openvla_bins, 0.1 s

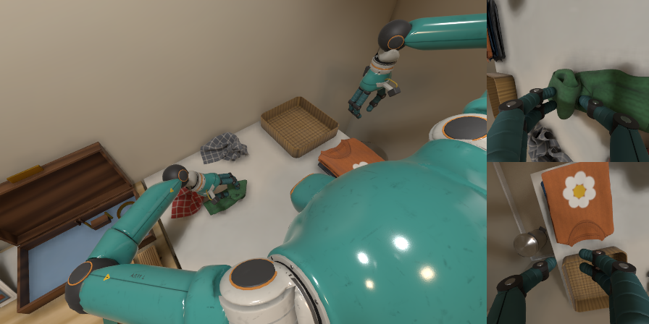R 397 -172 758, 8 61 79, -92 34 -17, 33, tips 0 -26 145, 12 24 147, -12 25 146. L -48 99 823, 61 24 76, -66 69 31, 34, tips 0 26 145, 12 -25 146, -12 -24 147. Base. Camera 1545, -8 -61 -79

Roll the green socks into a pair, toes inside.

128 128 128 128 128 128 68 128 128 128 128 128 128 128 128 128 127 128 127 128 128 128 65 128 128 128 128 128 128 128 128 128 128 128 128
